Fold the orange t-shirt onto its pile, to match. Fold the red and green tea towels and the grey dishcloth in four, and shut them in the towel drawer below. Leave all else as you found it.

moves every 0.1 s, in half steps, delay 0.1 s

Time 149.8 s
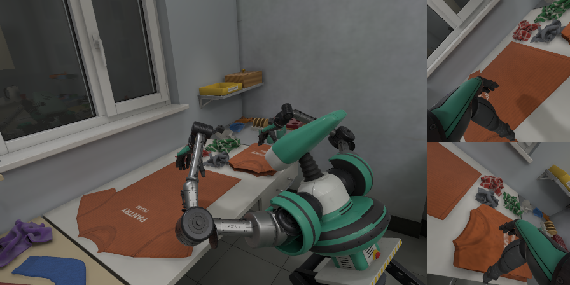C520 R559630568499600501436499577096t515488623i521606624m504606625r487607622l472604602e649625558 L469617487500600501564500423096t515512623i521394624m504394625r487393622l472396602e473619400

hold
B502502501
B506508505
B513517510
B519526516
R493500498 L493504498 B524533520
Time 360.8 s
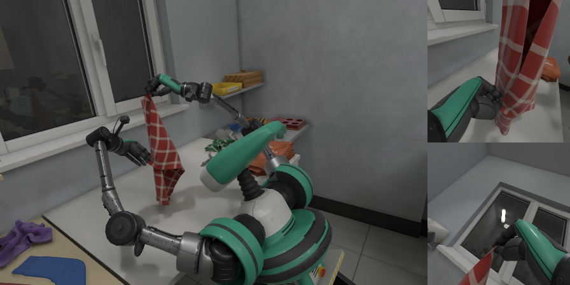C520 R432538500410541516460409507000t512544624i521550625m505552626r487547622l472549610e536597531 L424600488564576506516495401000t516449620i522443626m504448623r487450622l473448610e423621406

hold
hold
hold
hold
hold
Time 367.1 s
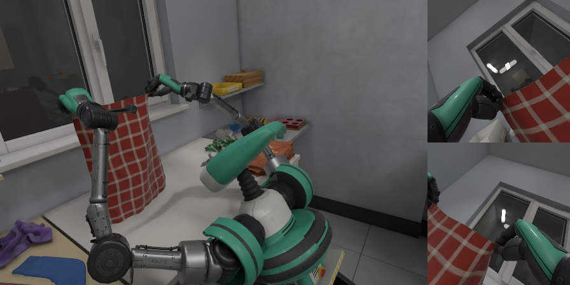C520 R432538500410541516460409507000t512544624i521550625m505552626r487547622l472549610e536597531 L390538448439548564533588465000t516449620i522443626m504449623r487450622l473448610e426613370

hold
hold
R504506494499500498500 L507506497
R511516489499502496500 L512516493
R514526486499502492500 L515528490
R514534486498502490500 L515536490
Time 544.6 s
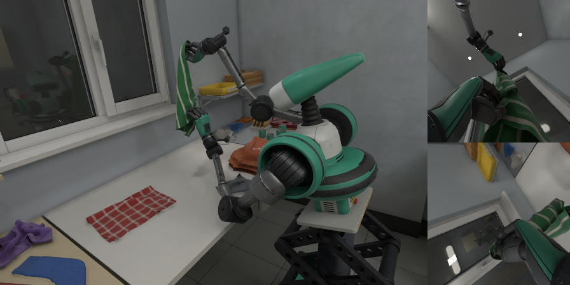C520 R468498568423461551503577563000t515549621i523558626m504550624r487549621l472551609e545570525 L467574558438465570477594526009t515466624i521440625m504444626r487443622l472441610e504644452

Lt500495500i500504500m500506500r500505500l500506500
Lt500495500i500504500m500506500r500505500l500506500
Lt500495500i500504500m500506500r500505500
Lt500495500i500505500r500504500
Lt500493500i500505500
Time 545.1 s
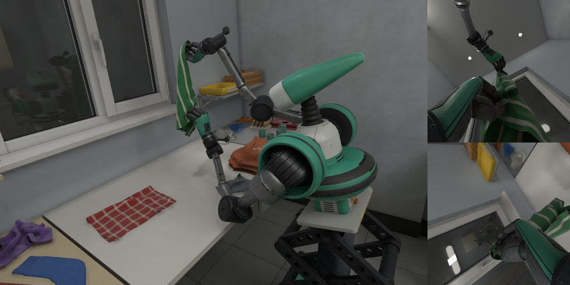C520 R468498568423461551503577563000t515549621i523558626m504550624r487549621l472551609e545570525 L468574558438465570477594526000t515461625i521446626m504451627r487451622l472450610e504644452

Lt500492499i500506499
Lt500494498m500503498
Lt501482494i499512496m501506497
Lt503470488i498517493m501509495
Lt504464484i497520491m501510494
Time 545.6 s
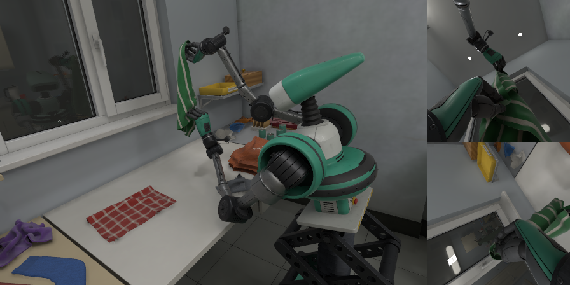C520 R468498568423461551503577563000t515549621i523558626m504550624r487549621l472551609e545570525 L468574558438465570477594526000t515460626i522448626m504452627r487453622l472451610e504644452

hold
hold
hold
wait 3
R503502503503498497500 L500496496497500499500
R507504506506498493500e501514515 L497496493497502499500
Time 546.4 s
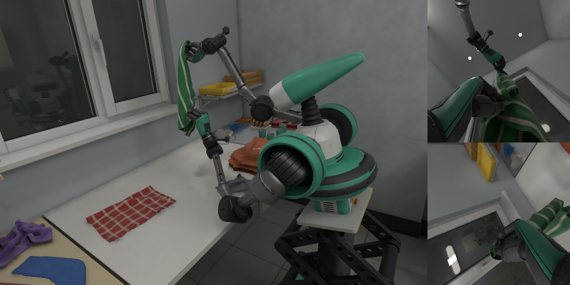C520 R468499568423461550503577564000t515549621i523558626m504550624r487549621l472551609e545570525 L468574557438466570477594526000t515457625i523448626m502453626r487453622l472451610e504644452

R512508510510496488500e503518529 L496494489495502498500
R514512514515494483500e508524542 L493494488493504494500e497506486
R515514518520490479500e511528550 L494490483493504492500e497504482
R518516519521490477500e514528553 L493488481493504492500e497504480
R519518521523490476500e519528555 L492490479491504493500e497508482
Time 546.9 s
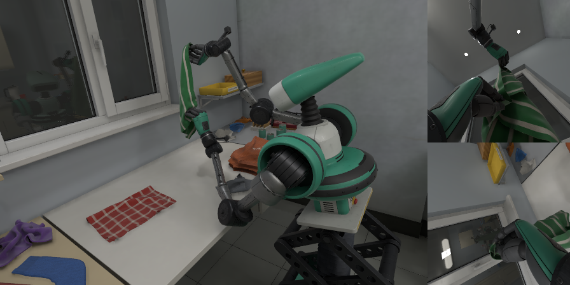C520 R471502572415467540510566574000t515549621i523558626m504550624r487549621l472551609e547576535 L466572554438473574483596521000t515457625i523448626m502453626r487453622l472451610e503645448

R519518521523492476500e522524558 L491492482491504493500t503466484e500508483
R516518520523492476500e526522556 L491490482491504493500e501508487
R518518519524490478500e530520557 L491488482492504495500e504506488
R518520519526490479500e534522555 L491490482491506493500e505508492
R518518519526490479500e534520549 L491490482491506493500e506508493
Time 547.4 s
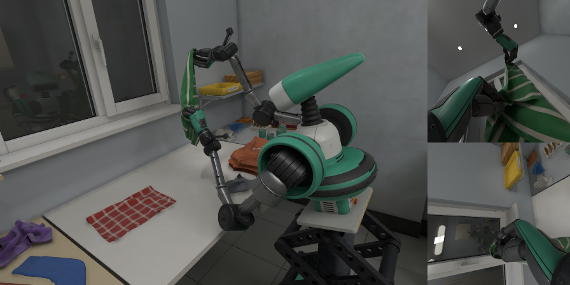C520 R475507577406478528515546588000t515550621i523558626m504550624r487549621l472551609e554582550 L463570550440483579490599513000t515457625i523448626m502453626r487453622l472451610e504647444

R514520518524490480500e532518545 L489492483491504493500e503506492
R514518518524490480500e533518541 L489490483493504494500e496500491
R515520518526490477500 L491488482493504494500e479492480
R515520518526490477500 L491490482491504493500e463484471
R513520517526490479500 L490490485489504494500e454476464
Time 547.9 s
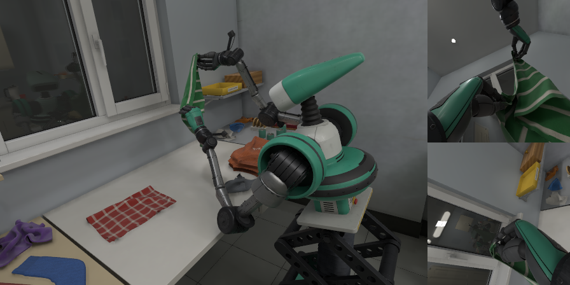C520 R479513581402492516514522597000t515550621i523558626m504550624r487549621l472551609e562587560 L461568545443492582496600506000t515457625i523448626m502453626r487453622l472451610e500647440

R513520517526490479500 L488492485489506494500
R513520517527490481500 L488490485491506493500
R513520517525490482500 L488492485491504493500
R512520515525490482500 L489490487492504495500
R512522515528490483500 L487490488491504493500
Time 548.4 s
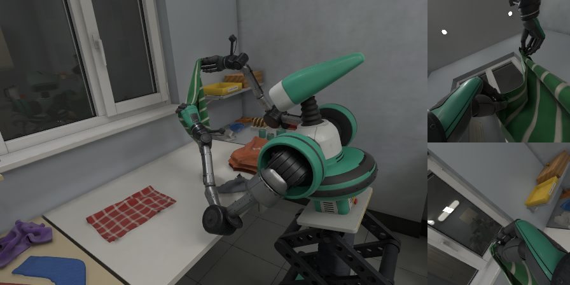C520 R482519585400506507507497600000t515550621i523558626m504550624r487549621l472551609e570592567 L458566542447503584501600498000t515457625i523448626m502453626r487453622l472451610e489638431

R511522513528490483500 L487492488489506494500
R511524513528490483500 L487490488489506494500
R511522513528490483500e541512523 L487490488490504495500
R511524513528490483500 L487490488490504495500
R511522511528490485500 L489490487490506495500
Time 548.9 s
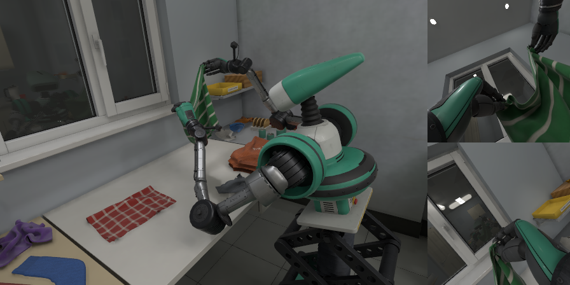C520 R484526588402520502496471596000t515550621i523558626m504550624r487549621l472551609e579596572 L455565539451513586506599488000t515457625i523448626m502453626r487453622l472451610e481627422

R509524512528490485500 L489490489491506493500
R508524510528490485500 L493490492490506495500e470428460
R508524510528490485500 L488490492490504495500e465400447
R508524510528490485500 L488488490490504495500e470382443
R507524508529490487500 L483492489489504494500e482382447
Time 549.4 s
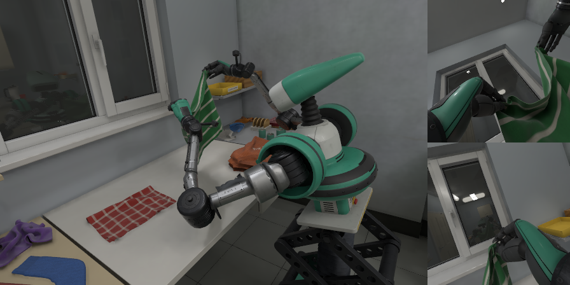C520 R486533591406533501483449584000t515550621i523558626m504550624r487549621l472551609e588599576 L453563537456523587510597479000t515456625i523448626m502453626r487453622l472451610e473607411

R509524507529488487500 L484490491489506494500t504467484e493384453
R509528507529488487500 L481490490489504494500e502392461
R507528508530488488500 L484490491490504495500e508402471
R505526507530490488500 L483490489490504495500e514406475
R505528507530490488500e517500504 L484490491489506494500e517418483
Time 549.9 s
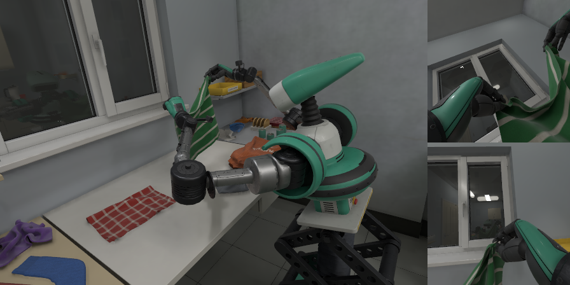C520 R488540593410543502469431566000t515550621i523558626m504550624r487549621l472551609e597601578 L449561535461532586513595471000t515456625i523448626m502453626r487453622l472451610e474581403

R507526506530490488500e534500506 L482490492487504494500e518428486
R507528506531490490500e539498506 L484492493488504496500e519440493
R507528506531490490500 L487490494488504496500e517450494
R506530504529488491500 L485490495490504495500e516454498
R506528504529488491500 L483490496490504495500e515462499
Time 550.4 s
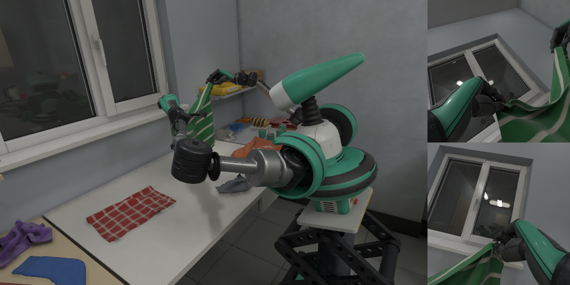C520 R490548595413550507457420542000t515550621i523558626m504551624r487549621l472551609e605601580 L445559534466542584516591461000t515456625i523448626m502453626r487453622l472451610e478566401

R506530504531490490500 L483490496490504495500e513466501
R506528504531490492500 L485490495488504496500e513470501
R503526503529490493500 L486490497490504497500e511474502
R503524503525490493500 L488494496490504497500
R503516503518492495500 L491494499
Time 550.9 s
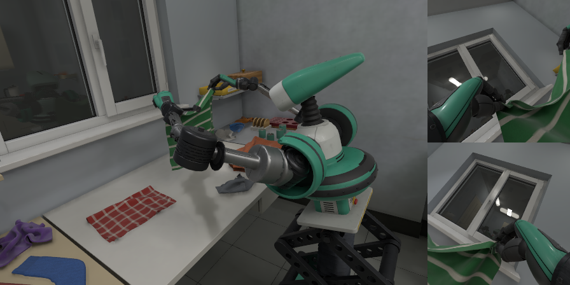C520 R491555596416553514449415516000t515550620i523558626m504551624r487549621l472551609e612601580 L441558533471551581517586452000t515456625i523448626m502453626r487453622l472451610e481560401

R503512501512494498500 L493494498495502498500
hold
R500502500502500499500 L499498498
hold
hold
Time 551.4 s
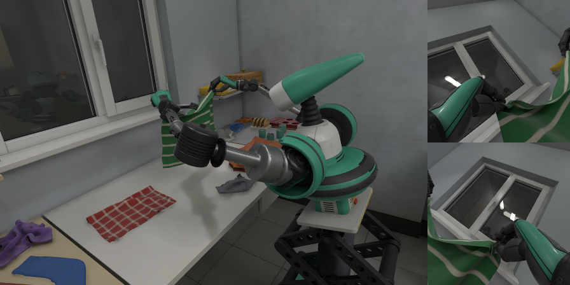C520 R491557597417553515448415510000t515550620i523558626m504551624r487549621l472551609e613601580 L440557533472553580518585450000t515456625i523448626m502453626r487453622l472451610e482558402

hold
hold
hold
hold
hold
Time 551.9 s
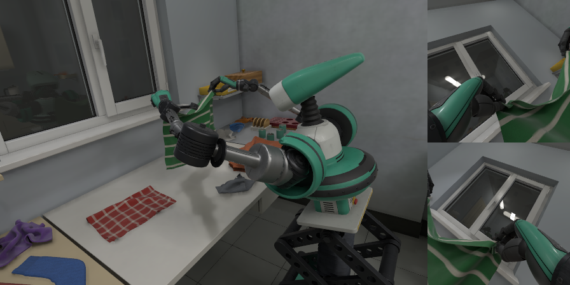C520 R491557597417553515448415510000t515550620i523558626m504551624r487549621l472551609e613601580 L440557533472553580518585450000t515456625i523448626m502453626r487453622l472451610e482558402

hold
hold
hold
hold
hold
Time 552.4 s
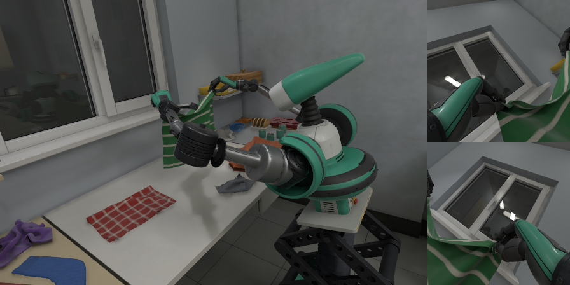C520 R491557597417553515448415510000t515550620i523558626m504551624r487549621l472551609e613601580 L440557533472553580518585450000t515456625i523448626m502453626r487453622l472451610e482558402

hold
hold
hold
hold
hold
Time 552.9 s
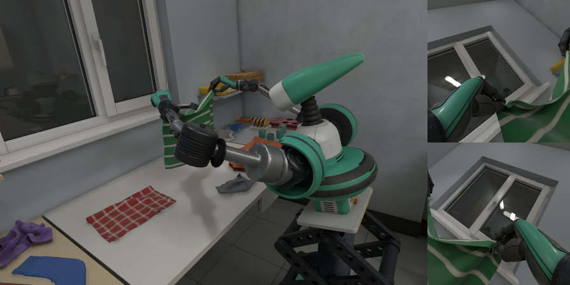C520 R491557597417553515448415510000t515550620i523558626m504551624r487549621l472551609e613601580 L440557533472553580518585450000t515456625i523448626m502453626r487453622l472451610e482558402

hold
hold
hold
hold
hold
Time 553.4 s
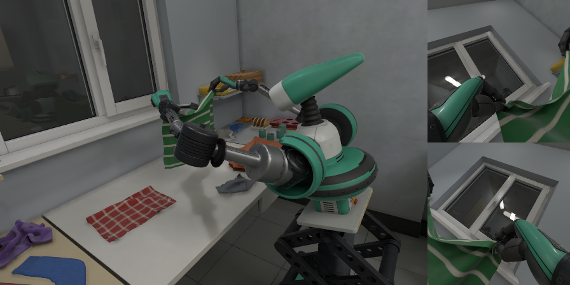C520 R491557597417553515448415510000t515550620i523558626m504551624r487549621l472551609e613601580 L440557533472553580518585450000t515456625i523448626m502453626r487453622l472451610e482558402

hold
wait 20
L503498501
L507498502500504500500
L512498504498506501500
L515498505497508499500e501496504
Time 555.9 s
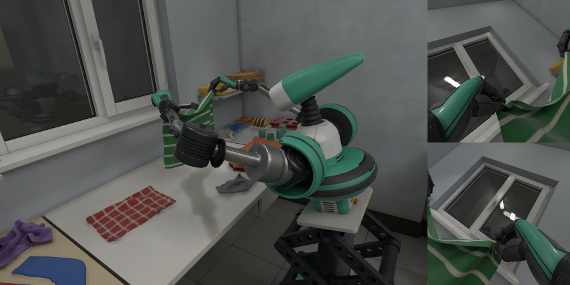C520 R491557597417553515448415510000t515550620i523558626m504551624r487549621l472551609e613601580 L441557533473553580516585450000t515456625i523448626m502453626r487453622l472451610e481559402

L517498506496510500500e503492503
L520500507493510498500
L519502505490510497500
L514508503488506496500e498502505
L504510500486502497500e500498504
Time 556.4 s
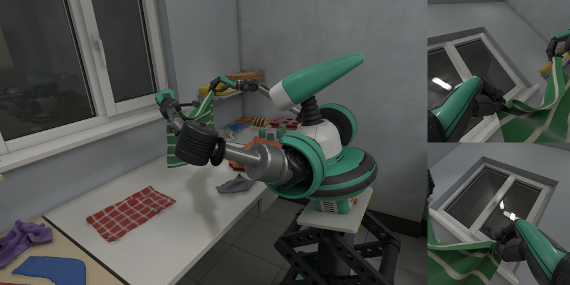C520 R491557597417553515448415510000t515550620i523558626m504551624r487549621l472551609e613601580 L446558535481559578514581443000t515456625i523448626m502453626r487453622l472451610e481558403

L498510501485498495500e500496506
L493508498488494496500e498498507
L486508497488490496500e498502505
L481502495490486497500e500498504
L479500495493486498500e500498504
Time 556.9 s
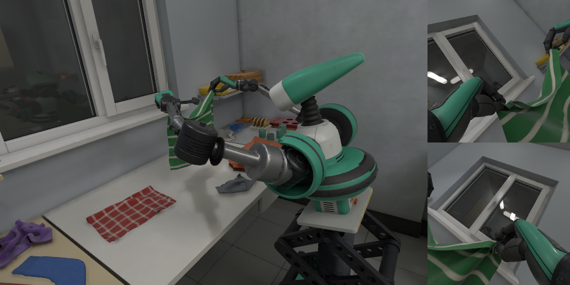C520 R491557597417553515448415510000t514550620i523558626m504551624r487549621l472551609e613601580 L443561534478568570520573435000t515456625i524448626m502453626r487453622l472451610e481557404

L483496496497488499500e500498504
L486494497497490499500e501500502
L490496497
L495498498500496500500
hold
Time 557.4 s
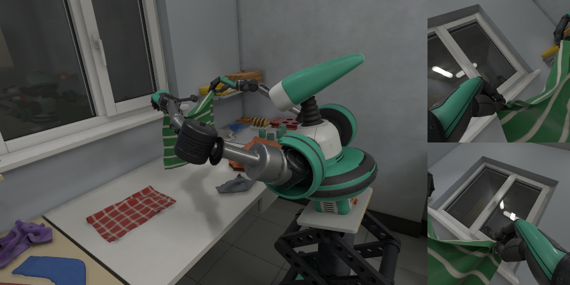C520 R491557597417553515448415510000t515550620i523558626m504551624r487549621l472551609e613601580 L440560533474570567526572435000t515456625i524448626m502453626r487453622l472451610e481557405

hold
hold
hold
hold
hold
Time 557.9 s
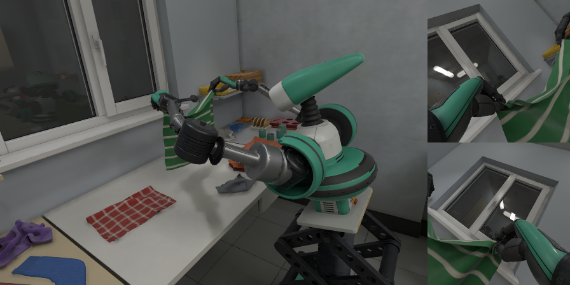C520 R491557597417553515448415510000t515550620i523558626m504551624r487549621l472551609e613601580 L439560533473570567526572436000t515456625i524448626m502453626r487453622l472451610e481557405

hold
hold
hold
hold
hold
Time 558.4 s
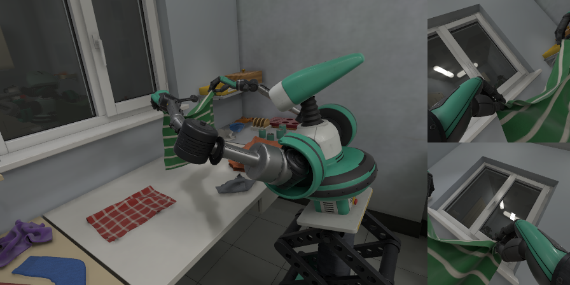C520 R491557597417553515448415510000t515550620i523558626m504551624r487549621l472551609e613601580 L440560533473569567526572436000t515456625i524448626m502453626r487453622l472451610e481557405

hold
hold
hold
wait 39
R503500501500500496500
R506500504499500492500 L499500498498500501500
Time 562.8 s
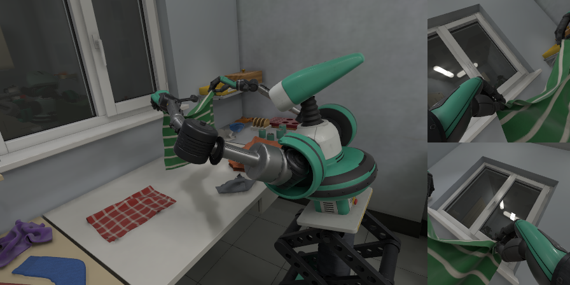C520 R491557597417553515448415510000t515550620i523558626m504551624r487549621l472551609e613601580 L440560533473570567526572436000t515456625i524448626m502453626r487453622l472451610e481557405

R507502508499500485500 L498500494496500500500
R508504510497500482500 L498502494495500498500
R508508510496502478500 L495504493492500497500
R508510510495502476500 L495508493490498497500
R508514510494502474500 L496510495488498496500
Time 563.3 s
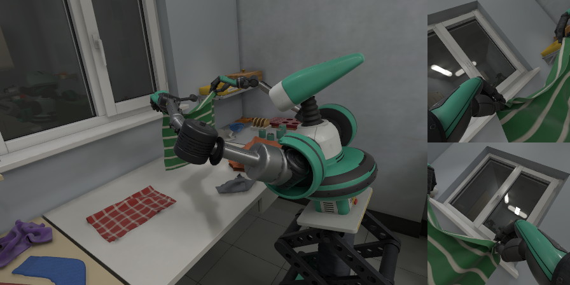C520 R493559599426566514435425512000t515550620i523558626m504551624r487549621l472551609e611596581 L439561532475573563527568432000t515456625i524448626m502453626r487453622l472451610e481557405

R507516508494502472500 L499512496487496494500
R505520507494504472500 L499514498484496493500
R501520504494504474500 L499518498484496493500
R500524500494504474500 L502522499482496492500
R500528500494504474500 L502526499480494493500
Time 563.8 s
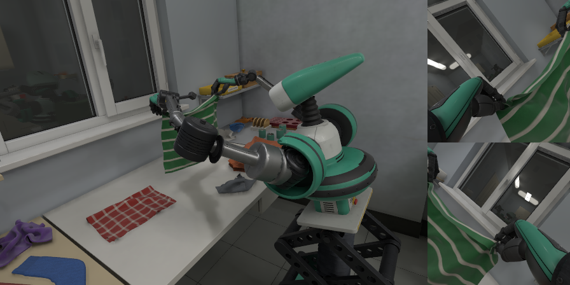C520 R495565601444582511420443518000t515550620i523558626m504551624r487549621l472551609e606592581 L438566531477582553533558425000t515455625i524447626m502453626r487453622l472451610e481556408

R500528500495504476500 L502528499479494491500
R500528500497504480500 L502528499481494490500
R501522497497504486500 L503524501484496493500
R501518497498502490500 L503518501488496496500
hold
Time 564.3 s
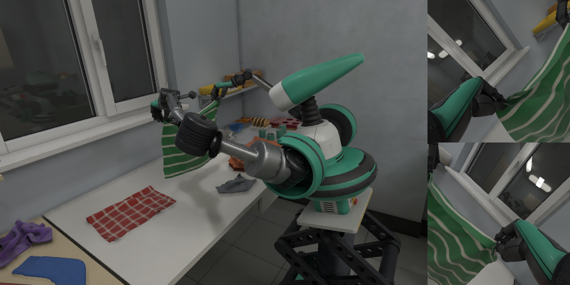C520 R495572600459591510412458523000t515550620i523558626m504551624r487549621l472551609e603590580 L439573530481590538540543419000t515455625i524447626m502453626r487453622l472451610e481554412

hold
L499498498
L499498498499500498500
hold
L500500500500500500500
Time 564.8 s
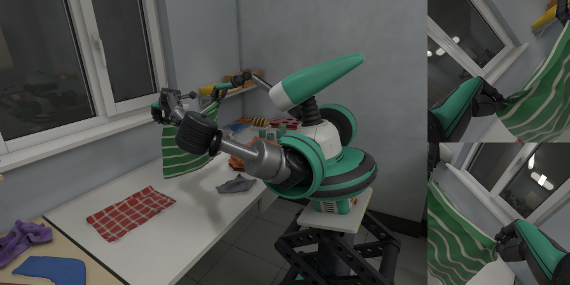C520 R495573600460591510412459523000t515550620i523558626m504551624r487549621l472551609e603590580 L439574530482591536541540418000t515455625i524447626m502453626r487453622l472451610e481554413

hold
hold
hold
hold
hold
